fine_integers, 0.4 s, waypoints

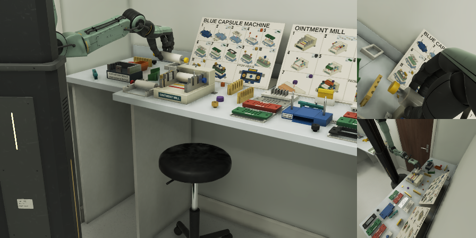R 519 -357 162, 35 -22 -91, 78 -48 41, 28, tips 19 33 148, 31 79 150, 8 79 149, -14 51 68. Base. Camera -1262 -510 533, 94 5 -35, 5 -100 -1
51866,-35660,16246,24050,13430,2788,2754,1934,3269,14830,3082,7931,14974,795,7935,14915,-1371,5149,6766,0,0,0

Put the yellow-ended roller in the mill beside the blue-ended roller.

47340,-40536,14517,21917,12122,4329,1254,2162,5788,14020,2855,6595,14578,738,6782,14455,-1366,5064,6812,3,0,1
